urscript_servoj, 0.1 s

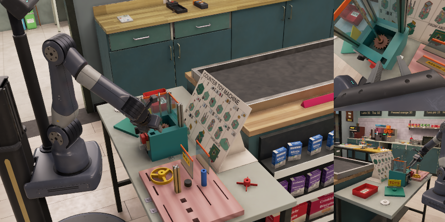R joints 29 15 107 45 65 -111, 424 -38 955, 33 55 -77, 86 -51 0, 42. Torso joints 416. Base. Camera 376 -1390 1805, 7 87 -50, 99 -12 -7
servoj([0.5050, 0.2586, 1.8732, 0.7830, 1.1291, -1.9286])
rq_move(158)
set_torso([0.416])
set_base([0.000, 0.000, 0.0000])

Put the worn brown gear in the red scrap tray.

servoj([0.3552, 0.2246, 1.9076, 0.8215, 1.0412, -1.8313])
set_base([0.000, 0.000, 0.0005])
